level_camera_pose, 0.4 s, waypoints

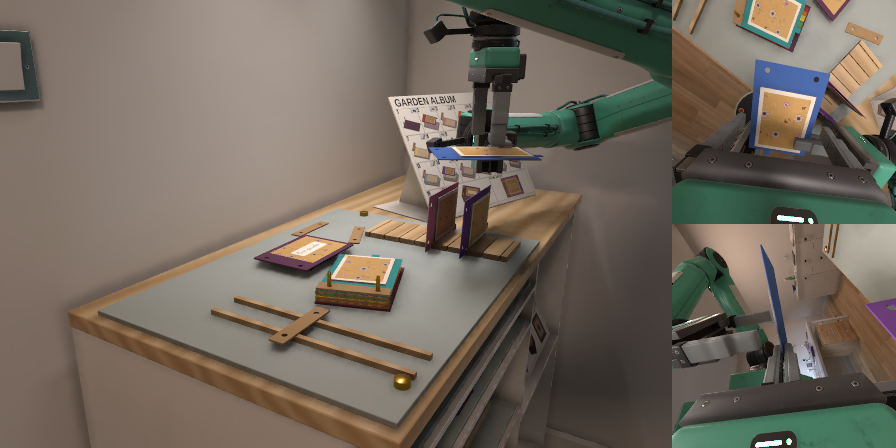R 270 131 851, -3 0 -100, 0 100 0, 4. L 232 99 816, 0 100 -1, 3 1 100, 110. Base. Camera 335, 0 29 96, 100 0 0
R568533463497500400500600500004 L558525454500600499503501600110 B500500500

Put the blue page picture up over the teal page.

R568533463497500400500600500000 L558531454500600501502499600110
